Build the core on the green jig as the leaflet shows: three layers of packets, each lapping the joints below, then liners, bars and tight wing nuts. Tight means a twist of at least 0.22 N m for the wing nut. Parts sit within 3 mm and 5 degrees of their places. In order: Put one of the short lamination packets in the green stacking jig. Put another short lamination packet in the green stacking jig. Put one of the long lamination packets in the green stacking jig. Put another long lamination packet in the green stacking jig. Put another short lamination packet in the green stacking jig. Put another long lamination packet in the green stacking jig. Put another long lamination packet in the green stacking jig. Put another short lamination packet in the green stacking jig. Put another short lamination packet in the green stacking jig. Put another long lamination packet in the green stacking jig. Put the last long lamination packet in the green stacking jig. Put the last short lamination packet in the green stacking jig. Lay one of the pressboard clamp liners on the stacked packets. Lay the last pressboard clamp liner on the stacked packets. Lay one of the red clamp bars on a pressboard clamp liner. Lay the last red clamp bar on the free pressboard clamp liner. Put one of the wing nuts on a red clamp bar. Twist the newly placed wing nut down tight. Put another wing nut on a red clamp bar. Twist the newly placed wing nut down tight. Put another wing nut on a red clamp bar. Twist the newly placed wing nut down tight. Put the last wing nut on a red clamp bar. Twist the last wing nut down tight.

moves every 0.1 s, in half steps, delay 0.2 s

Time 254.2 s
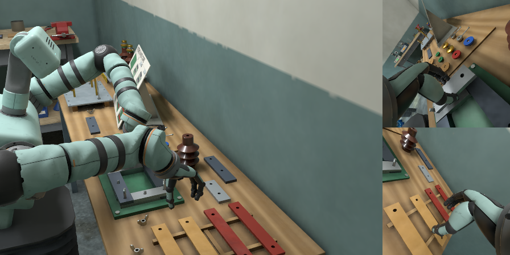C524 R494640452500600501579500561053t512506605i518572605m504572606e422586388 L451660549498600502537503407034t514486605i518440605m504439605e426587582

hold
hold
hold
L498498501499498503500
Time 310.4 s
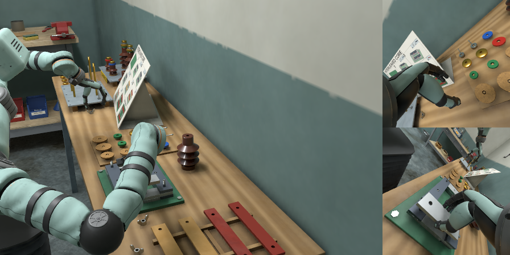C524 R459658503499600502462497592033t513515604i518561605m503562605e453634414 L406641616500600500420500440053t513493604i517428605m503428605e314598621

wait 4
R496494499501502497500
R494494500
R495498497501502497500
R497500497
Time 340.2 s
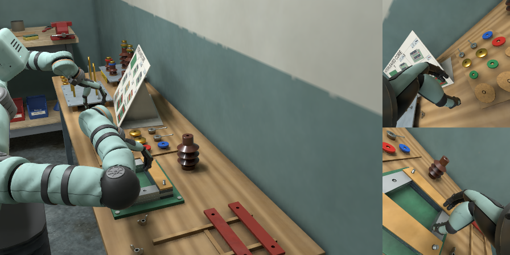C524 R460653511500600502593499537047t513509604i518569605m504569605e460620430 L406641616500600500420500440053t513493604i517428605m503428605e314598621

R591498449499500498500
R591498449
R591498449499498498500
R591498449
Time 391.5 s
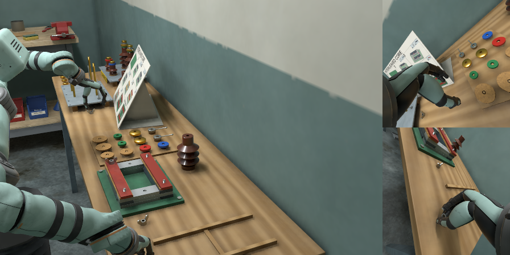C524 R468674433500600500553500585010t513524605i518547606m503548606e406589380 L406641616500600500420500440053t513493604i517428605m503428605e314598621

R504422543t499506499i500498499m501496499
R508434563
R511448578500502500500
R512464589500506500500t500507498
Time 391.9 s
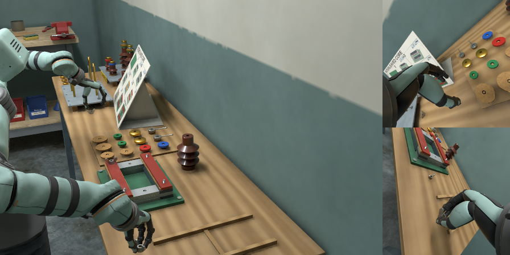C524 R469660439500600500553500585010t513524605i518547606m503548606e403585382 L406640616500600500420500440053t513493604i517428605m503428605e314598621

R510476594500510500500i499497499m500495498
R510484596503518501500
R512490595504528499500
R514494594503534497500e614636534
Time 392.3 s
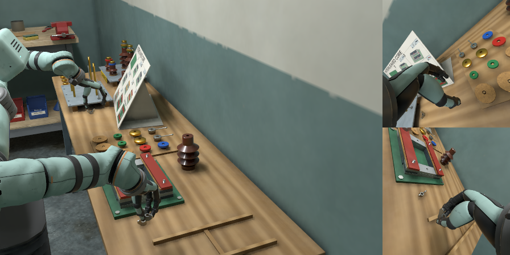C524 R471653459499600498557502582010t512525605i518547605m503549607e414589384 L406641616500600500420500440053t513493604i517428605m503428605e314598622

R515494598501534497500e615608568
R512494601502530499500e604574592
R510496602499530498500e592552602
R510496600499530498500
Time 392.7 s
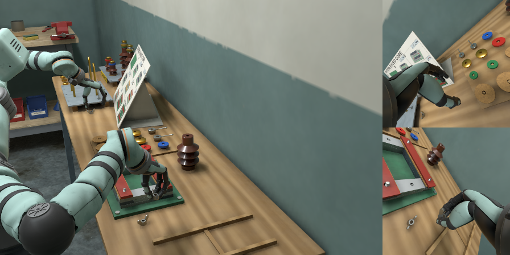C524 R475652480499600500575501566010t512524604i517546605m503548607e437614391 L406641616500600500420500440053t513493604i517428605m503428605e314598621

R508500596499530498500
R506496584499526498500
R506498570499522498500
R503504547502514499500
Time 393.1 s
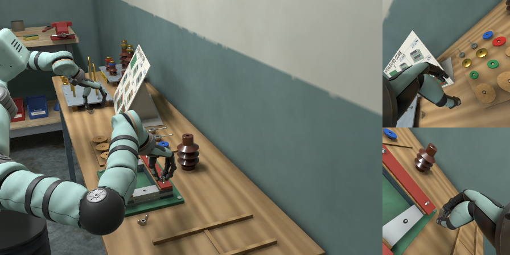C524 R478652502500600500588500547010t512524604i517546605m503548607e454622414 L406641616500600500420500440053t513493604i517428605m503428605e314598621

R500508525500508500500
R499504509i500498500
Rt500506499i500499500
hold
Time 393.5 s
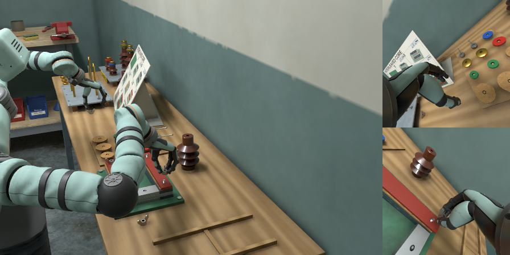C524 R479653511500600499593500538010t512524604i517546605m503548607e459622428 L406641616500600500420500440053t513493604i517428605m503428605e314598621

Ri500498499
hold
hold
R499498496
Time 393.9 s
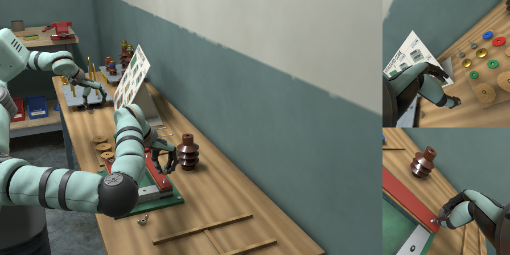C524 R479653511500600499593500538010t512524605i517547606m503548607e459622428 L406641616500600500420500440053t513493604i517428605m503428605e314598621

hold
hold
hold
R494508502494500494500
R491520505486500490500
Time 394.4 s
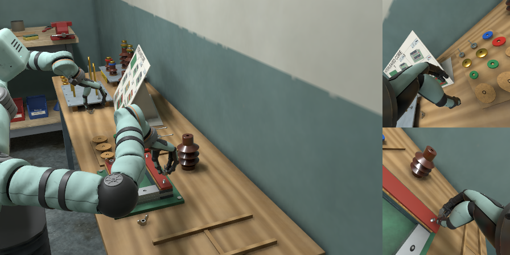C524 R479653511500600499593500538010t512524605i518547606m503548607e459622428 L406641616500600500420500440053t513493604i517428605m503428605e314598621

R492518502
R496512499
R497510499
R497506499
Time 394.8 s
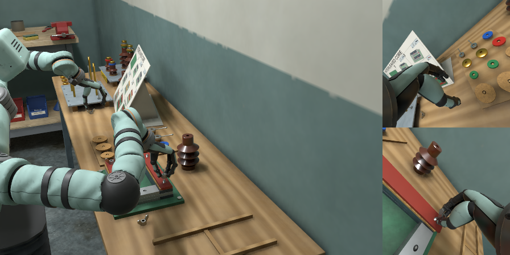C524 R478657512504600493593499538010t512524605i518547606m503548607e460622431 L406641616500600500420500440053t513493604i517428605m503428605e314598621

R499504498
R499504498
R497502499
R497502499
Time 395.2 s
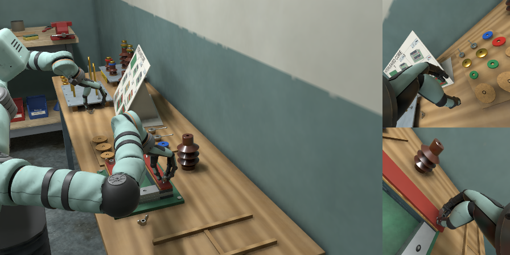C524 R478659512504600493593499538010t512524605i518547605m503548607e460624431 L406641616500600500420500440053t513493604i517428605m503428605e314598621

R499502498
hold
hold
Rt500504499i500499500m500498499
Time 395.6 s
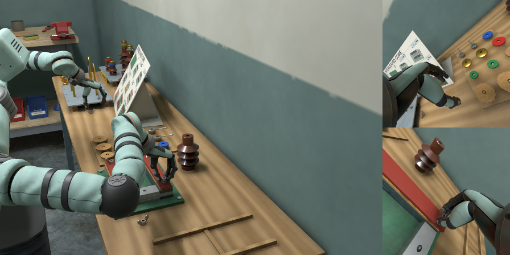C524 R478660512504600493593498538010t513524605i518546605m503548606e460624431 L405641616500600500420500440053t513493604i517428605m503428605e314598621

Rt501500500i500501500m500499500
Rt500499500m500501500
Rt500498500i500502500m500502500
Rt499498500i500503500m500503500
Rt500497500i500503500m500503500
Rt500493499i500511500m500511499
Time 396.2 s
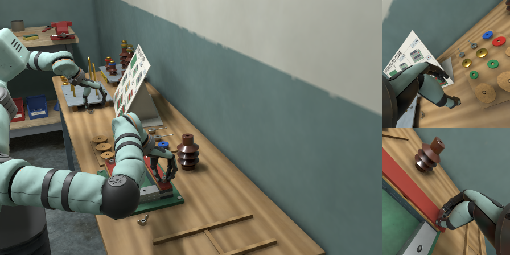C524 R478660512504600493593499538014t513522605i518548605m503549606e460625431 L406641616500600500420500440053t513493604i517428605m503428605e314598621

Ri500511500m500511499
Rt500497500
Rt500501500m501504500
Ri500502500m501501500
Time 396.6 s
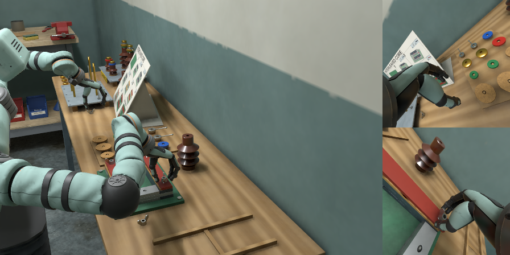C524 R478660512504600493593499538030t513516604i518558605m503559606e460625431 L406641616500600500420500440053t513493604i517428605m503428605e314598621

hold
R501494504503500501500t500498500i500503500m500503500
R506490513511500507500i500503500
R513490521513500508500m500502500
R518492524508500504500
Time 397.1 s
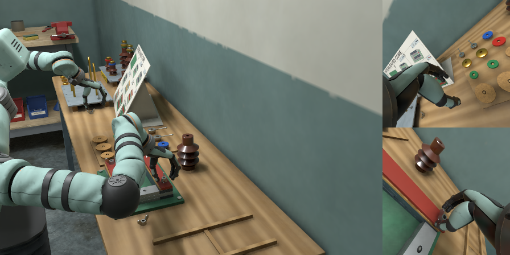C524 R478660512504600494593499538031t513517604i518561605m504562606e460625431 L406641616500600500420500440053t513493604i517428605m503428605e314598621

R525494517
R532494508
R536496495
R530498477t500504500
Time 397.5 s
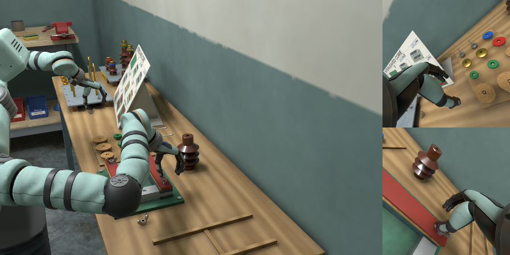C524 R482659517500600500593500538038t513513605i518563605m504564606e460626434 L406641616500600500420500440053t513493604i517428605m503428605e314598621

R518498465t499504500
R503498457t498505500
R487498460t496503499
R471498469
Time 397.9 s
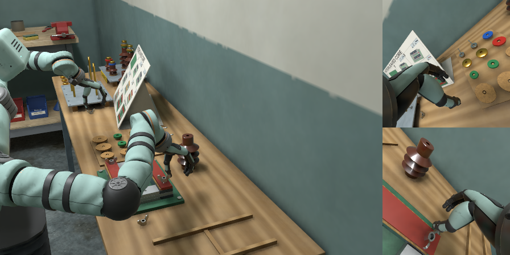C524 R489659514500600500593500538037t515514605i518563605m504564606e460626431 L406641616500600500420500440053t513493604i517428605m503428605e314598621

R462498485
R459498505t497496500
R467498521t499494501
R477498533t500494501
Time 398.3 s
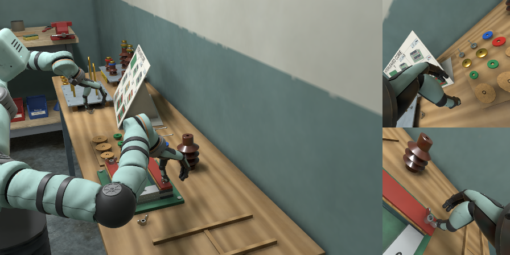C524 R484659508500600500593500538030t512520604i518563605m504564606e458625425 L406641616500600500420500440053t513493604i517428605m503428605e314598621

R493498536t502494501
R512498536
R528498527t505499500
R535496512t506502500
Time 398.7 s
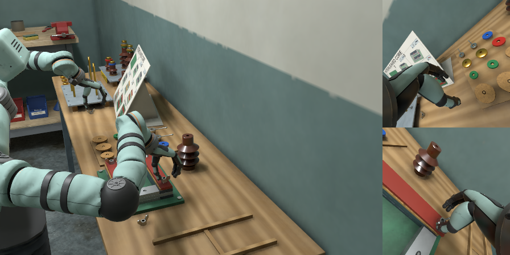C524 R480659514500600500593500538037t508514604i518563605m504564606e460625431 L406640616500600500420500440053t513493604i517428605m503428605e314598621

R535496493t506505500
R532498475t503507500
R520498464t501508500
R503498457t498508500
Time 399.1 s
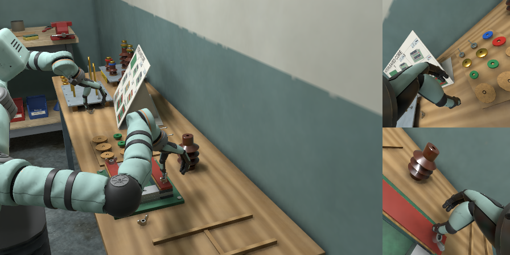C524 R486659517500600500593501538042t514509605i518563605m504564606e460626434 L406641616500600500420500440053t513493604i517428605m503428605e314598621

R485498461
R469498470t495503500
R462500485t494499500
R459500503t495496500
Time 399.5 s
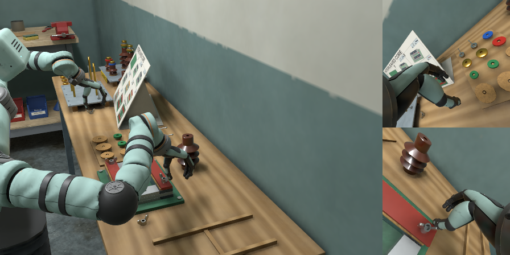C524 R488659510500600500593500538032t518519605i518563605m504564606e459626427 L406641616500600500420500440053t513493604i517428605m503428605e314598621

R466498519t497494500
R480496534t499493500
R496496539t501494500
R512498538t503496500e507516540
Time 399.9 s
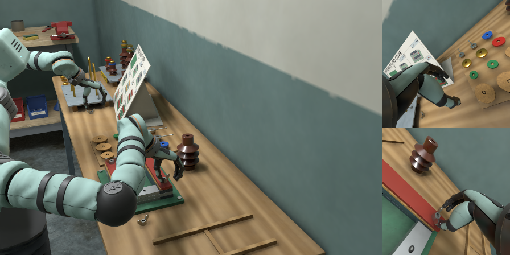C524 R480659510500600500593500538031t510520604i518563605m504564606e459625427 L406640616500600500420500440053t513493604i517428605m503428605e314598621

R527498525t505499500
R537498509t506502500
R537496492t505505500
R530496476t503507500
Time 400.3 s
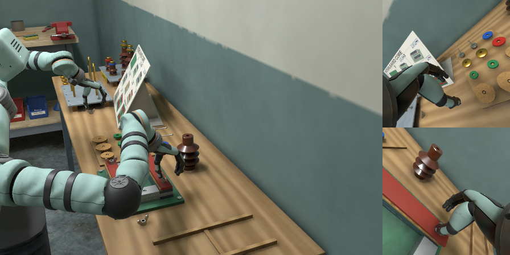C524 R482659518500600500593500538041t509510604i518563605m504564606e460627434 L406640616500600500420500440053t513493604i517428605m503428605e314598621

R517498463t501507500
R501498458t499507500
R485498461t496505500
R470498472t495502500
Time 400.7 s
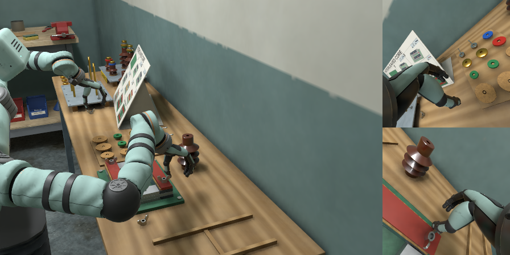C524 R489659514500600500593500538037t517513604i518563605m504564606e459627431 L406641616500600500420500440053t513493604i517428605m503428605e314598621

R462498487t494499500
R459500505t496496501
R467498521t497494501
R480498534t500493501
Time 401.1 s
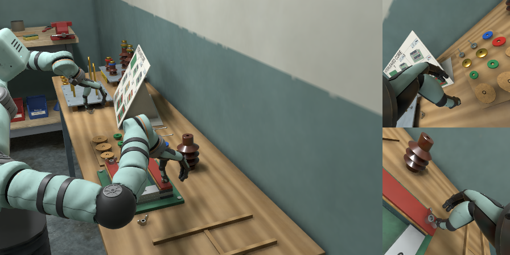C524 R484659508500600500593500538029t513521604i518563605m504564606e458626425 L406641616500600500420500440053t513493604i517428605m503428605e314598621

R495498537t502494500
R514496536t504496500
R527496525t506499500
R535498510
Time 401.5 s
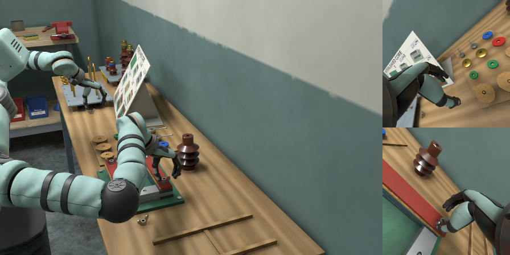C524 R480660514500600500593500538037t507514604i518563605m504564606e460626431 L406640616500600500420500440053t513493604i517428605m503428605e314598621

R537498492t505505500
R532498475t502507500
R517496463t500508500
R499496458t498507500
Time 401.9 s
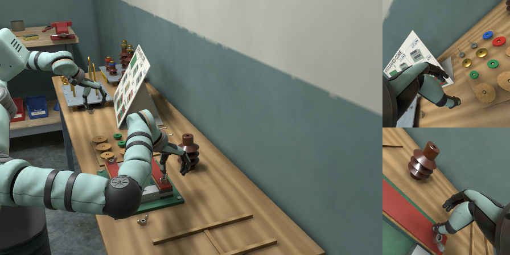C524 R487660517500600500593500538042t514509605i518563605m504564606e460627434 L405641616500600500420500440053t513493604i517428605m503428605e314598621

R483498461t496505499
R469500470t495502499
R460498488t495499500
R459498505t496496500
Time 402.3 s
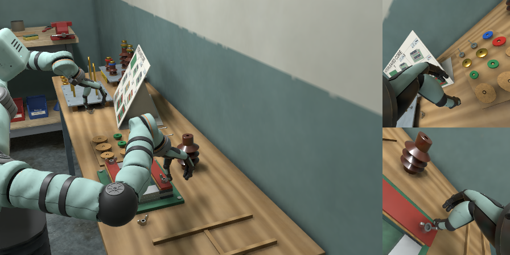C524 R488660510500600500593500538032t517519604i518563605m504564606e459627427 L406641616500600500420500440053t513493604i517428605m503428605e314598621

R468498519t498494501
R481498525t500493501
R493498523t502494501
R499498517t503495501
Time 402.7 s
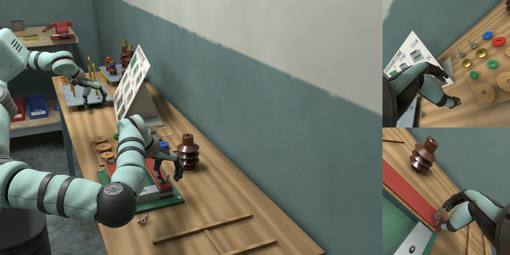C524 R480660510500600500593500538031t510519604i518563605m504564606e459626427 L406640616500600500420500440053t513493604i517428605m503428605e314598621

R501496510t505497500
Rt506499500
Rt506501500
Rt505503500
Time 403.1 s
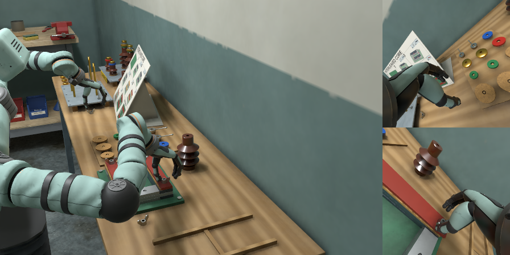C524 R480660514500600500593500538039t509512605i518563605m504564606e459626431 L406640616500600500420500440053t513493604i517428605m503428605e314598621

Rt505504500
Rt504505500
Rt504505500
Rt503505500
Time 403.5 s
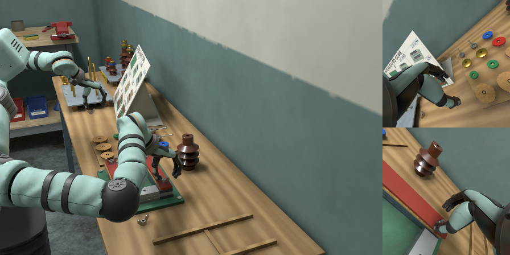C524 R480660514500600500593500538039t512511604i518563605m504564606e459626431 L406640616500600500420500440053t513493604i517428605m503428605e314598621

hold
Rt502505500
R504496505
R509496514
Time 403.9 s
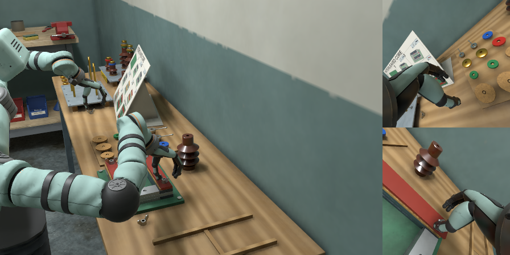C524 R480660514500600500593500538037t514514605i518563605m504564606e459626431 L406640616500600500420500440053t513493604i517428605m503428605e314598621

R515496514t501504499
R522496510
R524496503502500499500
R523498493t500505499
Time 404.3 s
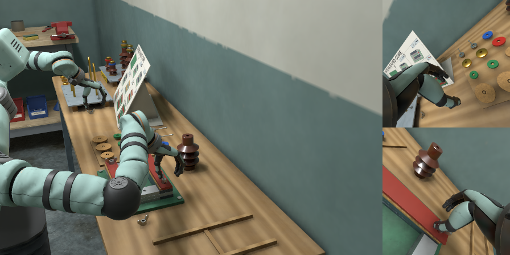C524 R482660517500600500593500538037t514514605i518563605m504564606e460627433 L406640616500600500420500440053t513493604i517428605m503428605e314598621

R520498485
R516496484t497507500
R513498483
R511498482t493509499
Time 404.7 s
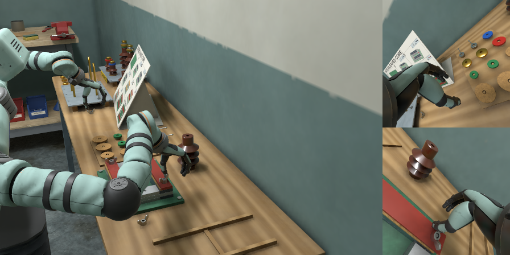C524 R486660516500600500593500538038t517512604i518563605m504564606e460627433 L405641616500600500420500440053t513493604i517428605m503428605e314598621

R506498481t491509499
R506498479t489510499
R504498480t488509499
R504498480
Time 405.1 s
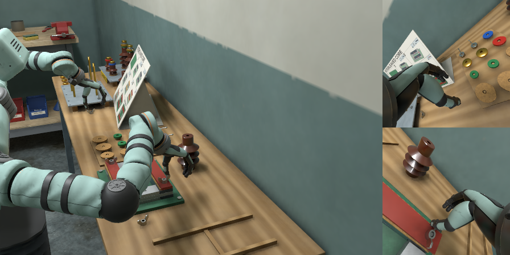C524 R488660514500600501593500538037t521513605i518563605m504564606e459627431 L405641617500600500420500440053t513493604i517428605m503428605e314598621

R504500480t485506498
R504500480t484505498
R502500480t482503499
Rt480501499
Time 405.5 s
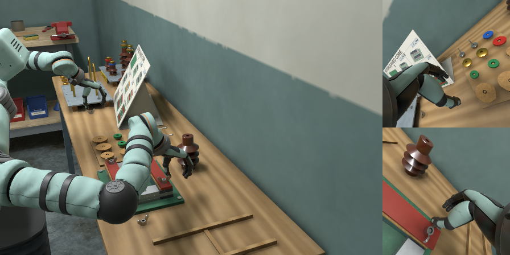C524 R488660513500600501593500537032t523519604i518563605m504564606e459627429 L405641617500600500420500440053t513493604i517428605m503428605e314598622

R505498482t479499499
R504498480t477498499
R503500482t475497498
Rt474495498
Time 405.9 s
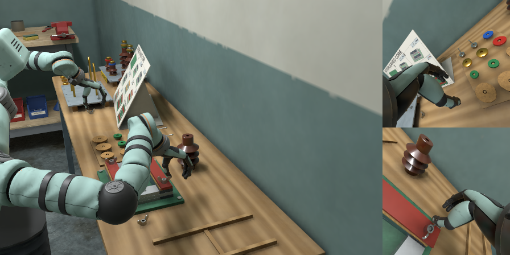C524 R487660512500600501593500537030t523521604i518563605m504564606e459627428 L405641617500600500420500440053t513493604i517428605m503428605e314598622

Rt473494498
Rt472493498
Rt472492498
R504498486t471491497
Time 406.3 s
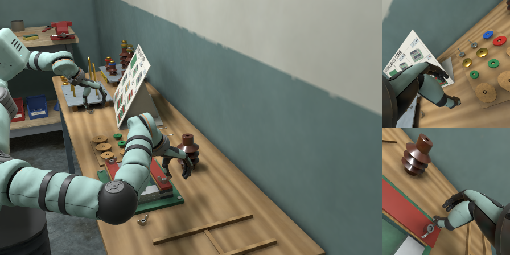C524 R487660512500600501593500537030t522521604i518563605m504564606e459627428 L405641617500600500420500440053t513493604i517428605m503428605e314598622

R504498494t470490497
R504492499t470490496
R503484495t471491496
R502472493t472492495
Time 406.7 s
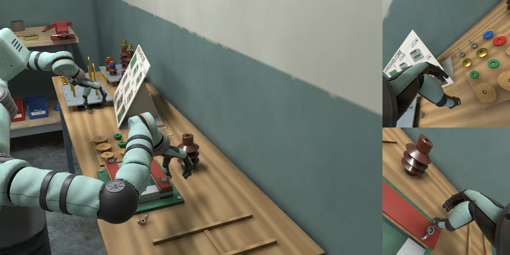C524 R488660513500600501593500536033t518518604i518563605m504564606e459627429 L405641617500600500420500440053t513493604i517428605m503428605e314598622

R500460494
R499462492t474492495
Rt498497500
Rt514504504
